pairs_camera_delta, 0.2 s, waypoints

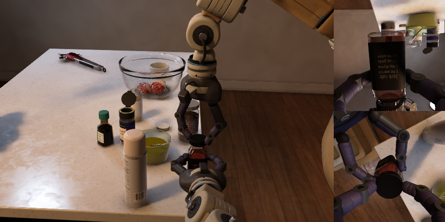R 70 57 815, -1 90 43, -84 -23 48, 31, tips 0 -24 145, 0 24 146. L 69 107 833, -2 -29 96, -100 0 -2, 35, tips 0 25 145, 0 -27 146. Camera 581, 1 -90 -43

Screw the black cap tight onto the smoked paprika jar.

R: position x=+1 y=+0 z=+2 rotation rx=-0.4 ry=-0.3 rz=+0.5 grip=-14 thumb thumb_x=+0 thumb_y=+31 thumb_z=-14 index index_x=+0 index_y=-45 index_z=-26 | L: position x=+0 y=-1 z=+1 grip=-15 thumb thumb_x=+0 thumb_y=-32 thumb_z=-15 index index_x=+0 index_y=+47 index_z=-26
